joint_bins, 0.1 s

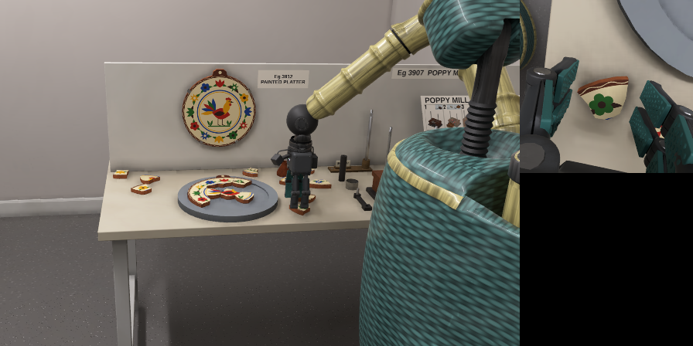R joints 137 22 29 112 -52 -46 -15, 684 -139 45, 0 0 -100, 91 -42 0, 65. Torso joints 487. Base. Camera -504 822 711, 76 -53 -36, -56 -83 4

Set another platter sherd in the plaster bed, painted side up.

128 128 128 128 127 129 128 148 128 128 128 128
